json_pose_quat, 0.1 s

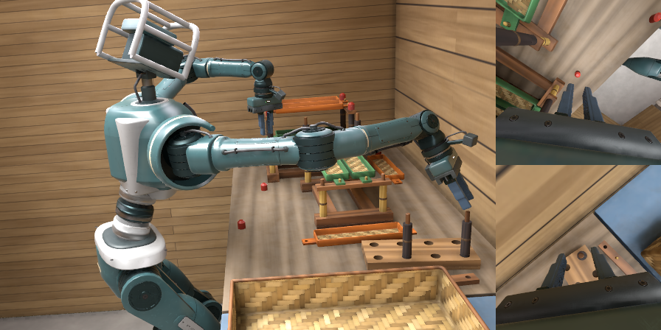R 629 -534 973, 31 -41 -86, -80 -61 0, 46. L 461 177 1030, 0 0 -100, -100 0 0, 18. Base. Camera -298 -1358 1478, 38 87 -31, 90 -43 -8
{"right": {"position": [0.629, -0.534, 0.973], "rotation": [0.119, 0.864, -0.428, 0.237], "gripper": 0.046}, "left": {"position": [0.461, 0.177, 1.030], "rotation": [0.001, -0.708, 0.706, 0.000], "gripper": 0.018}, "base": [0.000, 0.000, 0.000]}

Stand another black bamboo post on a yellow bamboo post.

{"right": {"position": [0.633, -0.542, 0.972], "rotation": [0.121, 0.862, -0.427, 0.246]}}
